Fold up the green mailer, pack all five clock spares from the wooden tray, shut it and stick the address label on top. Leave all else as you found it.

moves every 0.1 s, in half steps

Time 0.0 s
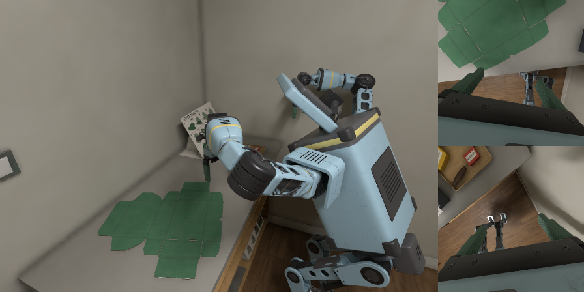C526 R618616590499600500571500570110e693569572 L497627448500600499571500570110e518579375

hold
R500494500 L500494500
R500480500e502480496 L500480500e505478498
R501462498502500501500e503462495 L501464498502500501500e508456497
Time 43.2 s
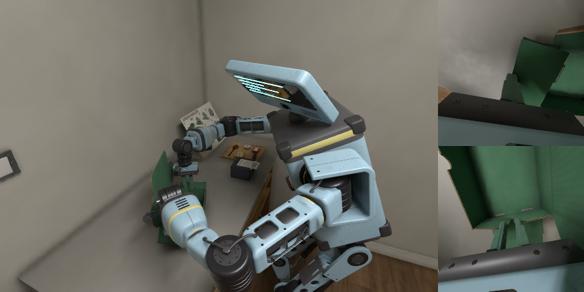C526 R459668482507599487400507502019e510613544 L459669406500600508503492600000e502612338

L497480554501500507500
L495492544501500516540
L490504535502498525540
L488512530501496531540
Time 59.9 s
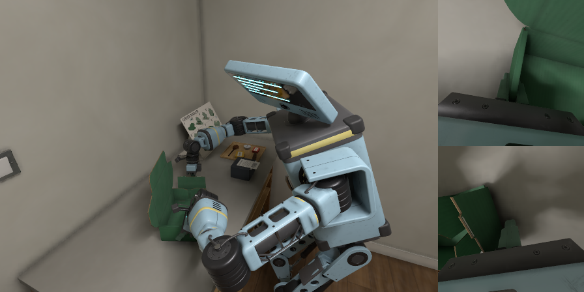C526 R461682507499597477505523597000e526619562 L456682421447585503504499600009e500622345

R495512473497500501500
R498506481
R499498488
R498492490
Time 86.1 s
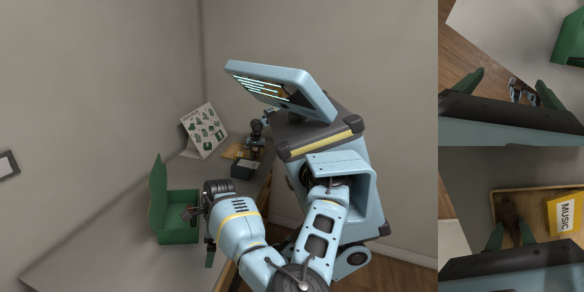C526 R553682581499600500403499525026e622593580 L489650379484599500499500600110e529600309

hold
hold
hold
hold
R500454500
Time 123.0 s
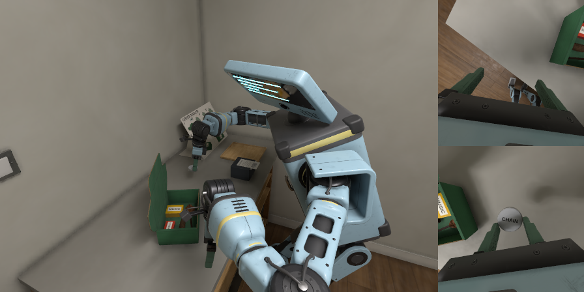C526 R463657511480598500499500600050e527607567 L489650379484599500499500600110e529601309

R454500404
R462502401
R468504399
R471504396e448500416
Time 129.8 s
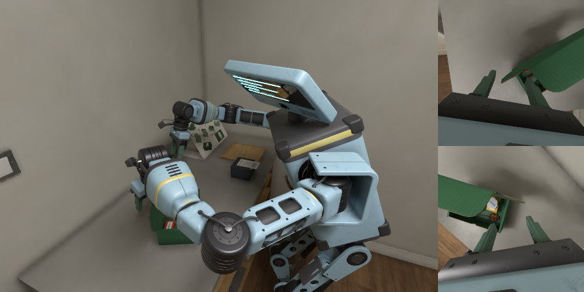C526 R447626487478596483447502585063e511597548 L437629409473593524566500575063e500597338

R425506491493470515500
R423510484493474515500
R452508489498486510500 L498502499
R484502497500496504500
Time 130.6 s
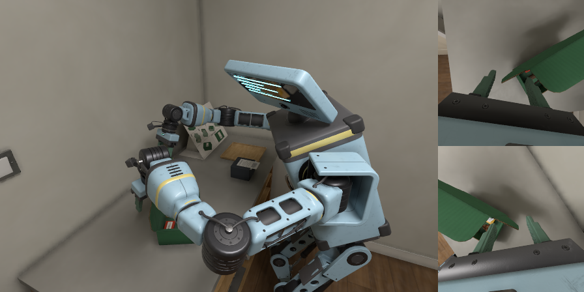C526 R431628484473593474430500572063e508599541 L437630409471593524565500576063e500597338

R483552490e496516489 L496548503500496500500
R496578494500500500468 L501576503500498500468
R520570500 L517558501
R534570503507500494460 L526522501500498500460
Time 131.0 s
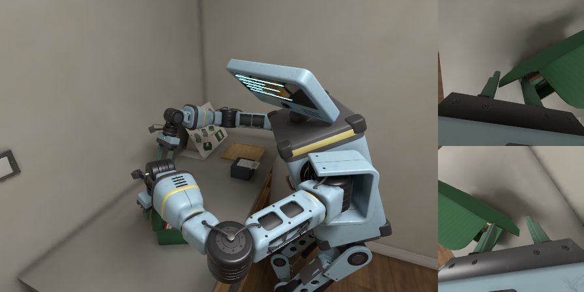C526 R433631483471591469430502571063e508601542 L440641409471593523563501577039e501602336

R537566497511508494460 L532504508500492500460e510496483
R536562488513516495460 L534502516500486500469e504492491
R528552482512518497500 L522494519502482501500
R520552485512520497460 L512488517503480499500
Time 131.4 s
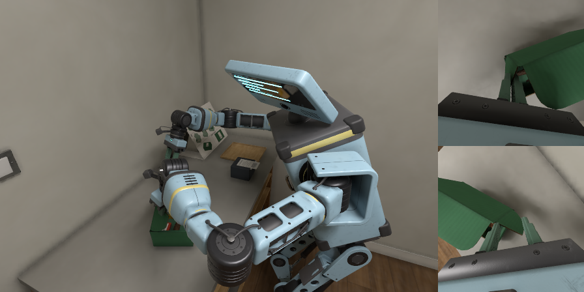C526 R440633480469591471437503578039e511604547 L447642413468593519555502583005e502602335

R507552494513526495460 L504488511504474497500
R502552496513532495468 L499490513505470498500
R501554498514536493500 L499494513505468498500
R502554501512536492500 L499496513505466498500
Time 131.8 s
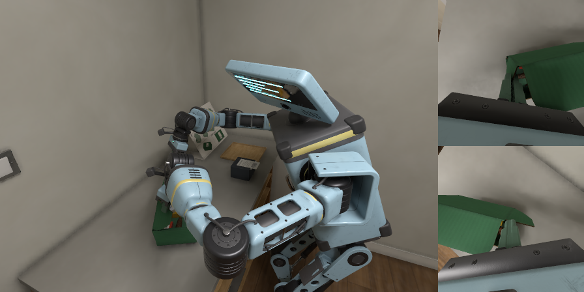C526 R442632477463591481456501590000e510603545 L449641415464593511535503593003e499601339

R503554499509534491500 L498496514507466499500
R505554494507534490500e489506477 L500496515505468498500
R503552488505532489500 L499496517505470498500
R503552484503530488500 L496498518506470496500
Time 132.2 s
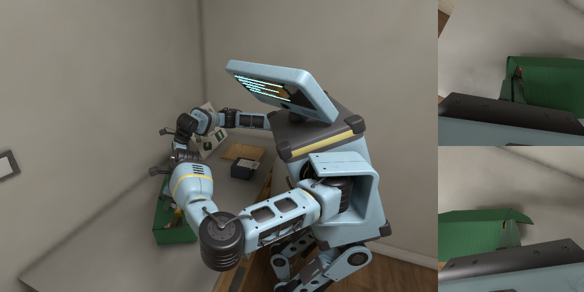C526 R442633477458590492481500598000e508602543 L449641417461592504513501599002e497601343

R504552478501528487500 L495498520504468495500
R508550473501526487500 L494498522502466496500e483490536
R511548467500524487500 L496498522501464494500
R512544459499522488500 L498498523498464490500
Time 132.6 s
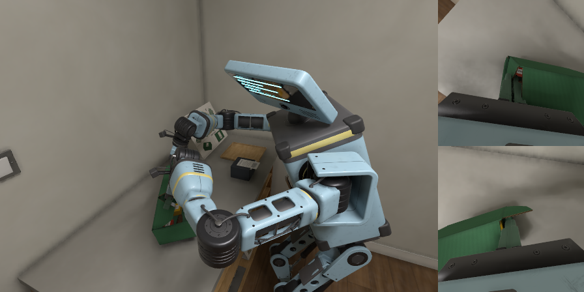C526 R441636478460592501502499600000e506602539 L449641418459591502496497600002e496602345

R512526455500514496500 L498496523493472492500
L498498523490480493500
hold
R510526460504498497500
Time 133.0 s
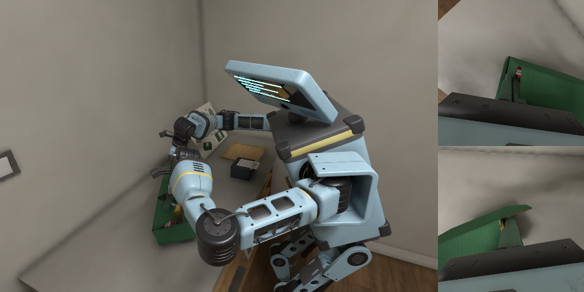C526 R442636477462592502508502600000e506603537 L449641419459591499488495599002e496602347

hold
hold
R508522468 L501498522
R506516477
R505510485
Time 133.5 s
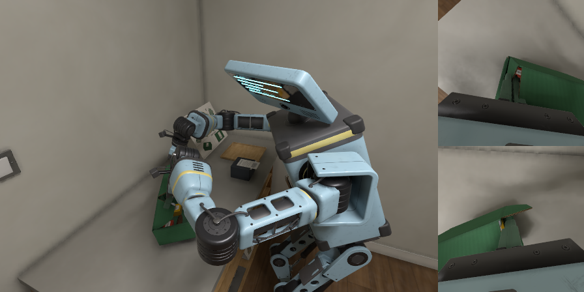C526 R442636477463593501508502600000e506603538 L449641419460592499487496599002e495601347

R505504489
R505500494
R504496497
R504494500
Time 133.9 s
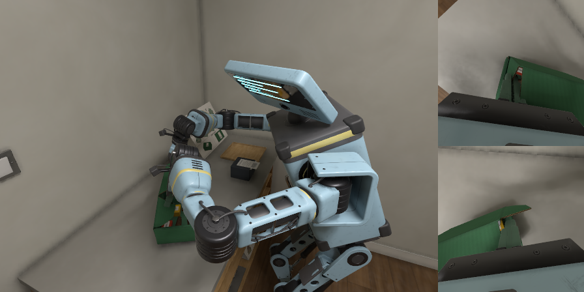C526 R442635480463593502508501600000e507602539 L449640420461592500488495599003e495601348

R505492498
R509486500
R509480504502496501530
R501474512502482501500e508480517
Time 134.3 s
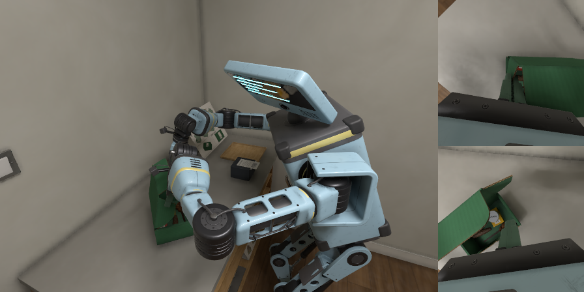C526 R443633481463593502507500600000e507601541 L449641421463593497486498599002e493601352

R491472524500466500540
R486474520500456500540
R483482512500456500531
R476490504500456500500
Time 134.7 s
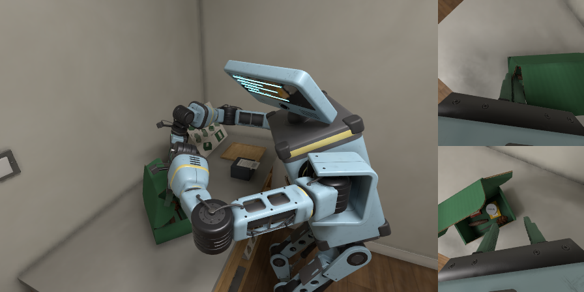C526 R440627485464593491477500597061e509598545 L449641421464593492483502599002e493600353

R471498500500456500500
R471502495500456500500
R470504493500456500500
R468506492500456500500
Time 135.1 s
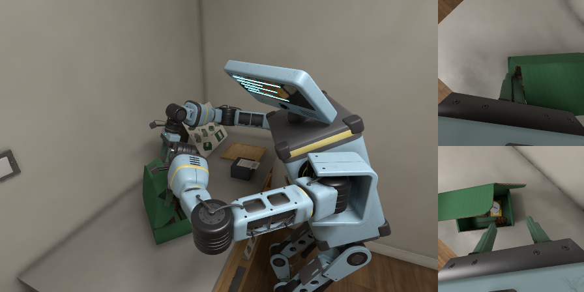C526 R433626485469593480446500584063e508599542 L449641421464593492483502599002e493600353

R470506493499458502500
R485504495499474502500
R496502498
hold
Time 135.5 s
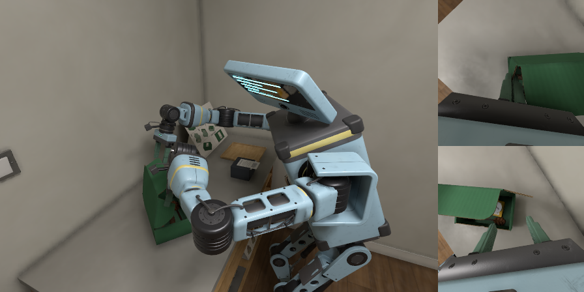C526 R429627483473593474430500571063e506599538 L449641421464593492483502599002e493600353

R500500500500500500500
hold
hold
R502500501500490500500 L499498497500514500500
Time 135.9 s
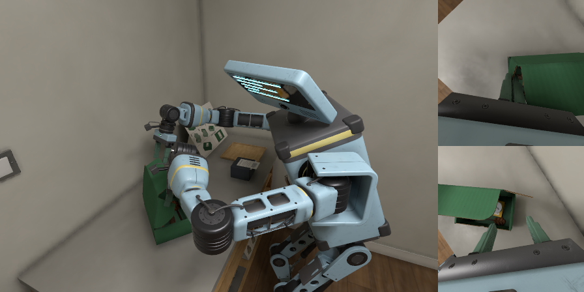C526 R429627483473593473429500570063e506599538 L449641421464593492485502599002e493600353

R504500502500478500500 L499498493498528499500
R502500501500476500500 L501498489496534498500
R502500501500476500500 L501498489494534499500
R502500501500474500500e498492495 L500494491496534500500
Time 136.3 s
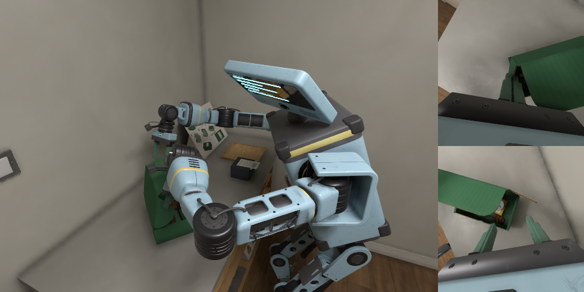C526 R430627484479593469417500556063e506599538 L449641419465594497510507599002e494600349

R502500501500474500500 L497494492497534501500
R502498501500476500500 L495496491497534501500
R504502502500476500500 L496498489496534500500
R504502502500476500500 L495496491496532500500
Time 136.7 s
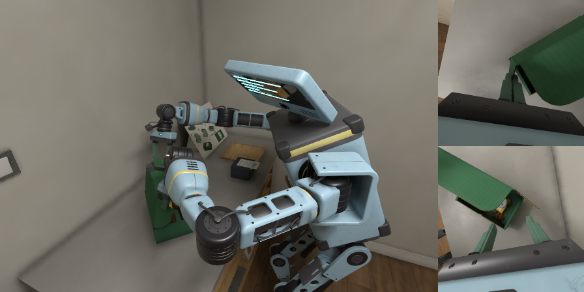C526 R430627484485593466408500539063e505598536 L448640417466594502536511593002e496599346

R502500501500476500500 L496496494495532502500
R501500503500476500500 L498498490496532503500e508492484
R504500502500476500500 L501498489501530503500
R502500501500486500500 L502498490504528502500
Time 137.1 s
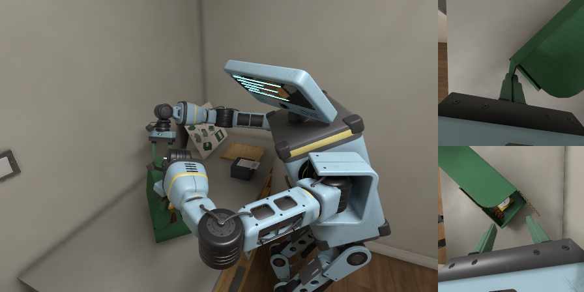C526 R431627484491593463402500522063e504597533 L447640415467594507556513581002e498598342

R500498500500496500500 L502498490504528502500
L502498492502528501500
L500498491502528501500
L499498493504528502500
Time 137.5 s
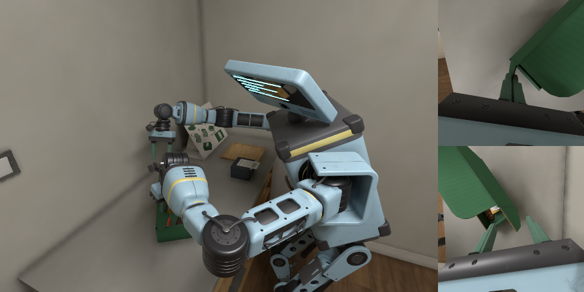C526 R431627484492593463402500521063e504597533 L448640413470594514573513567002e500599338

L499498493504526502500
L500498496501516503500
hold
hold
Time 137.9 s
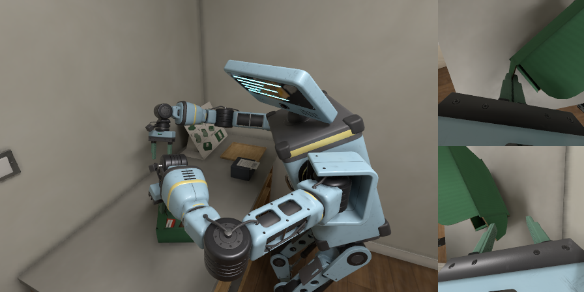C526 R431627484492593463402500522063e504597533 L448640412471594516579514560002e501599336

L500498500504500500500
hold
hold
L500502500
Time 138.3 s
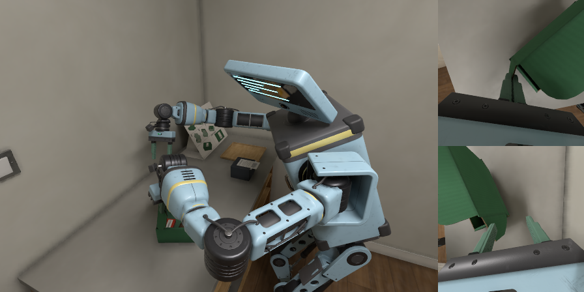C526 R431627484492593463402500522063e504597533 L448640412471594517579513560002e501599336

L499506502500500500540
L500506500501500498540
L502502501503502499540
L500502500502502501527
